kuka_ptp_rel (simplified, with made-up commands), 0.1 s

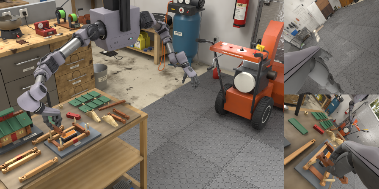R joints 14 69 60 99 -107 -128, 335 -658 880, 18 1 -98, -22 97 -3, 11, tips 15 35 124, 22 62 125, 5 60 125, -12 42 56, -28 39 51. L joints -48 57 117 8 -30 50, 303 443 739, 0 0 -100, -100 0 0, 96, tips 15 12 123, 26 -105 124, 5 -106 125, -16 -106 122, -40 -102 103. Torso joints 404. Base. Camera 1561 -1089 1755, -67 56 -49, 65 76 -1

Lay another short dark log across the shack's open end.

R: PTP_REL {A1 1.69, A2 -1.01, A3 -2.29, A4 -2.25, A5 -0.83, A6 -1.66}
R: GRIP(0.4)
